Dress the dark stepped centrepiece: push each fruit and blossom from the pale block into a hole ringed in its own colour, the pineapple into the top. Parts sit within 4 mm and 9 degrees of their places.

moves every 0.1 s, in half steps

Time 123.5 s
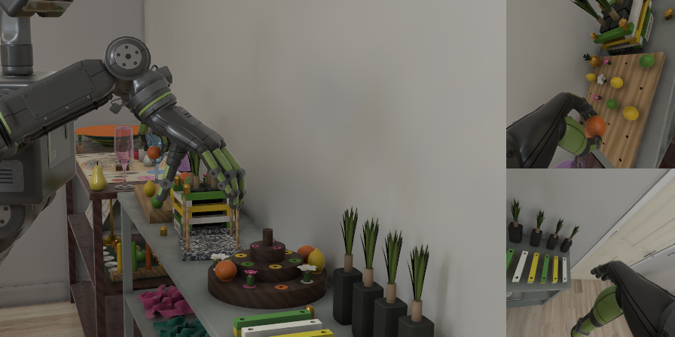C511 R481565529499600500597501474096t515488623i521606624m504606625r487607622l472604602e392547513 L430599836495592538404485524036t515478624i524427625m506428625r490458556l478458551e358551774

L551414447t502471491i498515497m500513496r499499500
L553418445t502470491
L557424443t502474492i498514496m500511496
L561428441t502477494i498512497m500509497e534494513
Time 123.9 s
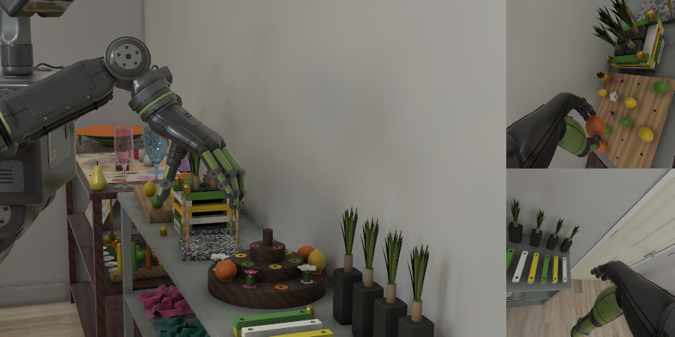C511 R481565529499600500597501474096t515488623i521606624m504606625r487607622l472604602e392547513 L442581824495592538404485524035t515478624i524427625m506428625r490457556l478458551e361546775

L567434439t502479494i498511497e544494515
L571440437i499511498e550492515
L575452433e556494515
L579462431
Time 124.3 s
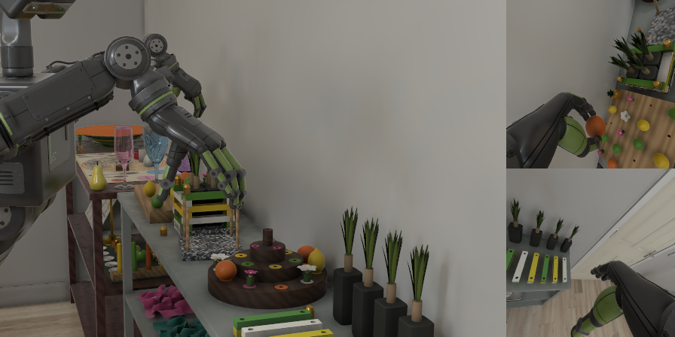C511 R481565529499600500597501474096t515488623i521606624m504606625r487607622l472604602e392548513 L459568809495592538404484524035t515478624i524427625m506428625r490457556l478458551e371545778

L581474429
L581488425
L577498421
L573504417
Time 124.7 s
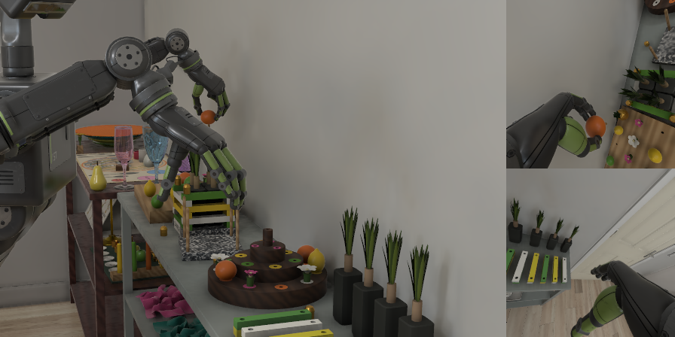C511 R481565529499600500597501474096t515488623i521606624m504606625r487607622l472604602e392548513 L474566795494592538404484524035t515478624i524427625m506428625r490457556l478458551e386545781

L570510413
L562516411
L556518407
L552518405
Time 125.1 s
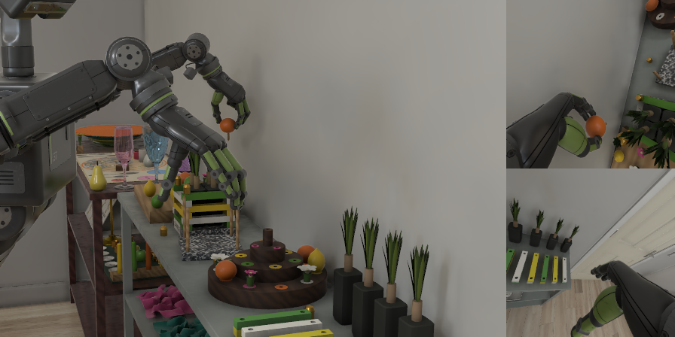C511 R481565529499600500597501474096t515488623i521606624m504606625r487607622l472604602e392548513 L490569774494592538404484524035t515478624i524427625m506428625r490457556l478458551e401548780

L546518401
L542518399
L536518399e568508481
L532516399e568504475
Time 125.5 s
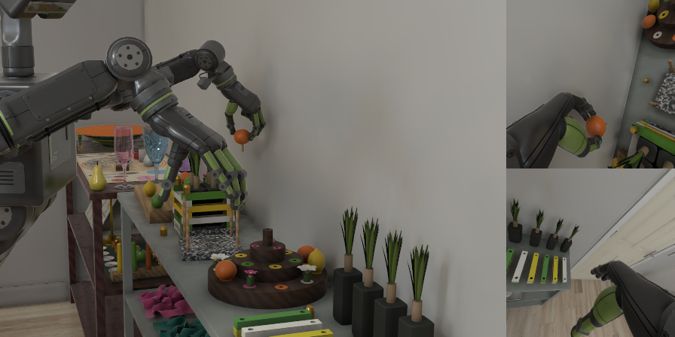C511 R481565529499600500597501474096t515488623i521606624m504606625r487607622l472604602e392548513 L499574752494592538404484524035t515478624i524427625m506428625r490457556l478458551e416550777

L528514396
L526516394
L524516392
L522514394
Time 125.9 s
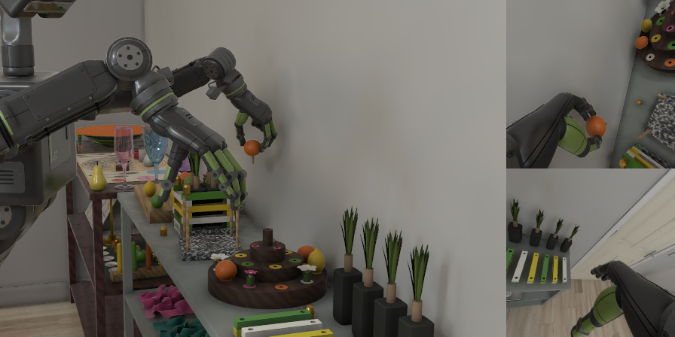C511 R481565529499600500597501474096t515488623i521606624m504606625r487607622l472604602e392548513 L505577732494592538404484524035t515478624i524427625m506428625r490457556l478458551e432552769

L518512394
L516512394e569502443
L516514392
L516514394
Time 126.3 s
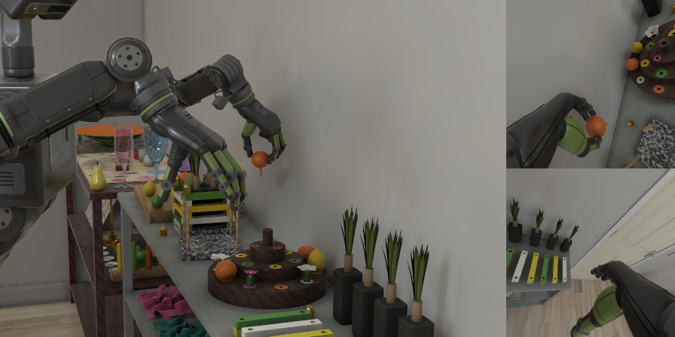C511 R481565529499600500597501474096t515488623i521606624m504606625r487607622l472604602e392548513 L510580706494592538404484523035t515478624i524427625m506428625r490457556l478458551e447554757

L514514392
L514516394
L512516396
L510518394
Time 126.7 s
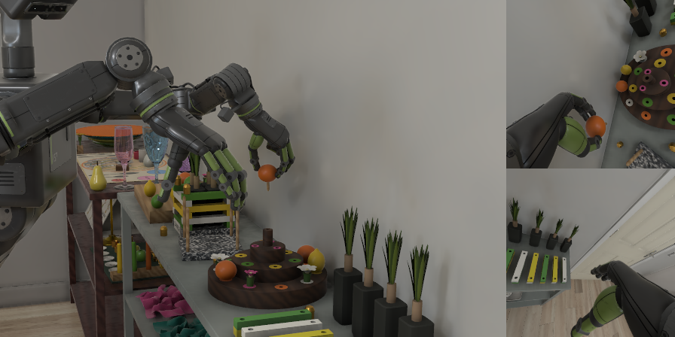C511 R481565529499600500597501474096t515488623i521606624m504606625r487607622l472604602e392548513 L513584683494592538404484523035t515478624i524427625m506428625r490457556l478458551e460555739

L510518394500500498500e540502409
L510520396e534498407
L510520396t501478494i498512497m501508498e528500404
L508526396e520508404
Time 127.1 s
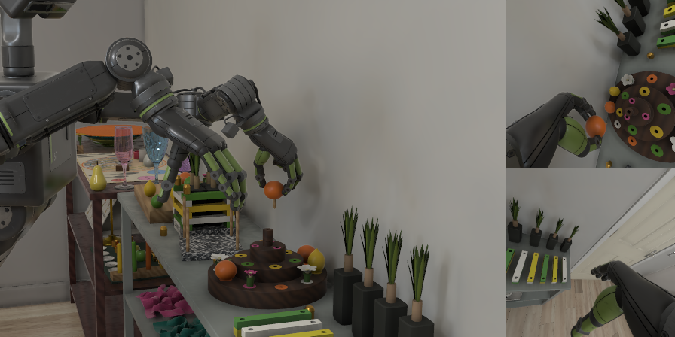C511 R481566529499600500597501474096t515488623i521606624m504606625r487607622l472604602e392548513 L516589660494592539404484523035t515478624i524427625m506428625r490457556l478458551e467556719

L508528398t501477493i498513497m501509497e514508402
L506532396t502474492i498514497m500511497e508508396
L506540400t502471491i498516496m500513496e500512400
L504546406t503469490e496504402
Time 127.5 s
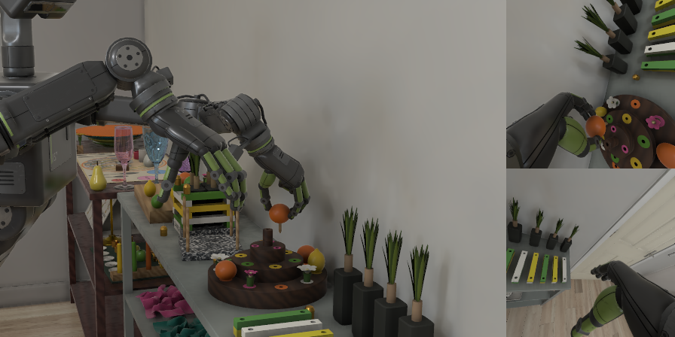C511 R481565529499600500597501474096t515488623i521606624m504606625r487607622l472604602e392548513 L518597637494592539404484523035t514478624i524427625m507428625r490457556l478458551e469558698

L503554418e491490416
L503558436t503470490e489492430
L503556460e489510450
L500552482t503472491e490524472
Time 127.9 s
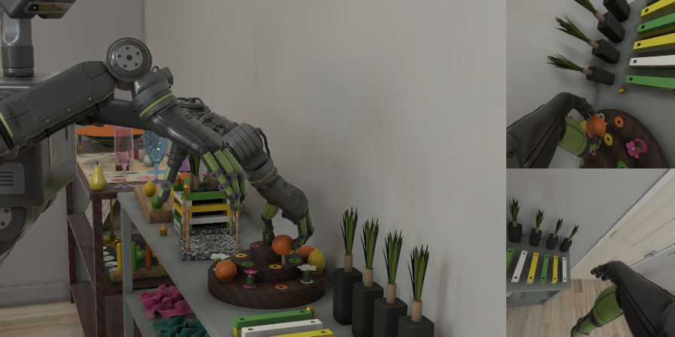C511 R481565528499600500597501474096t515488623i521606624m504606625r487607622l472604602e392548513 L519610625494592539404484523035t514477624i524427625m507428625r490457556l478458551e467558683

L498540494t503475493i497514497m500511497
L496528502t502481495i498511498m500508498
L498516504
L498510502i498511498
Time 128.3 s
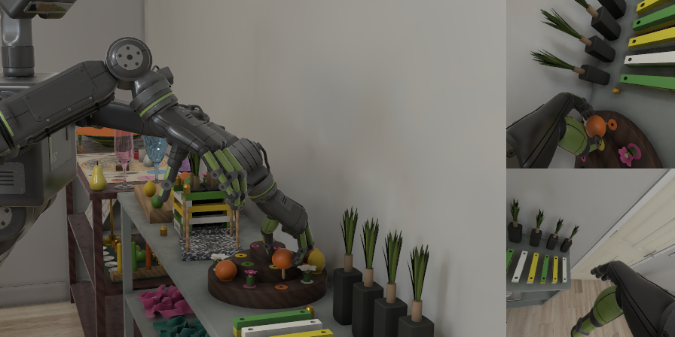C511 R481565529499600500597501474096t515488623i521606624m504606625r487607622l472604602e392548513 L519615624495592539404485523036t515478624i524427625m507428625r490457556l478458551e466561682

Lt502482496m500508498
L498498502t502481495
Lt502480494i498512497m500509497
hold
Lt501479494
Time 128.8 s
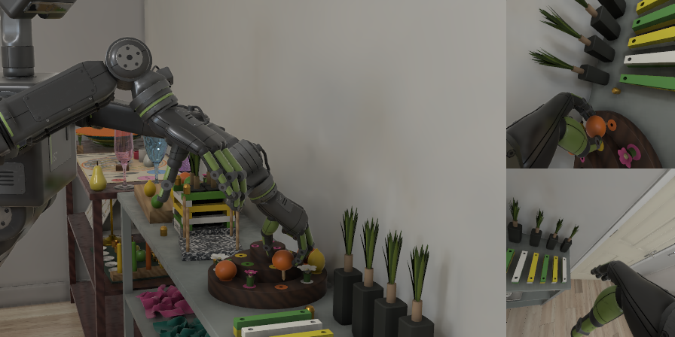C511 R481565529499600500597501474096t515488623i521606624m504606625r487607622l472604602e392548513 L519616624495592539404485523036t515478624i523427625m506428625r490457556l478458551e466562682

Lt502476493i499513497m500509497
L496496504t502474493m500510497
L496496506i498514497
hold
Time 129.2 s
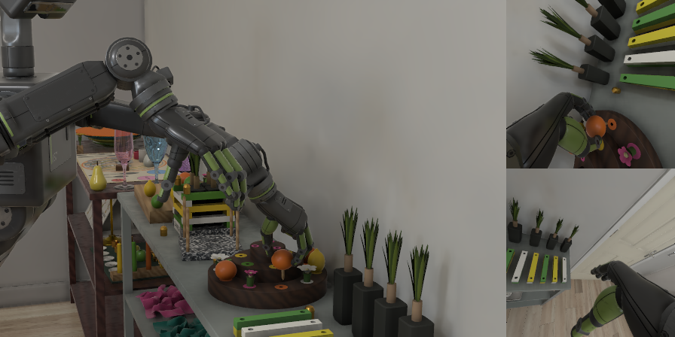C511 R481565529499600500597501474096t515488623i521606624m504606625r487607622l472604602e392548513 L519616625495592539404485523035t515478624i524427625m506428625r490457556l478458551e467562682

L498498504t502475493i498513497
hold
Lt502477493m500509497
L496500502
L496504504502500502500t502478494i498512497
L496506504
